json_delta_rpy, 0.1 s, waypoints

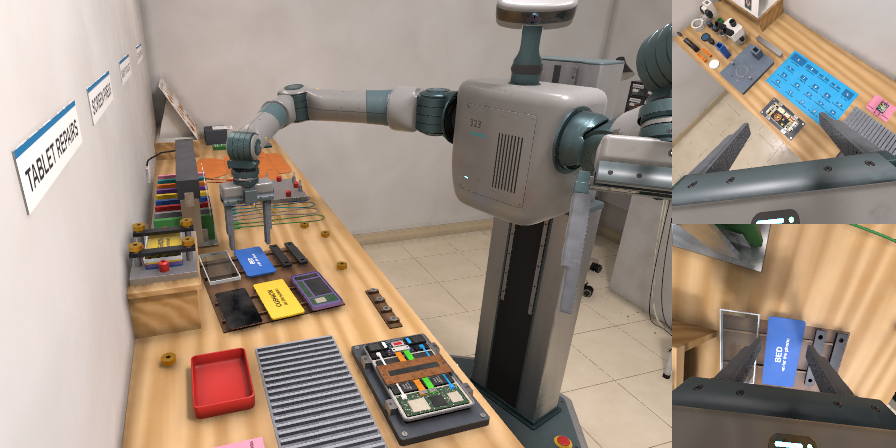R 549 -415 807, 0 0 -100, -98 19 0, 83. L 576 539 1103, 41 25 -88, 52 -85 0, 128. Base. Camera 1042 697 1361, -53 -76 -39, -82 57 1

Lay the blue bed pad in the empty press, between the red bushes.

{"right": {"position": {"x": -1.1, "y": 0.6, "z": -26.9}}, "left": {"position": {"x": -0.1, "y": 0.0, "z": 0.1}}, "base": {"forward": -0.1, "left": -0.3, "turn_left": 0.0}}
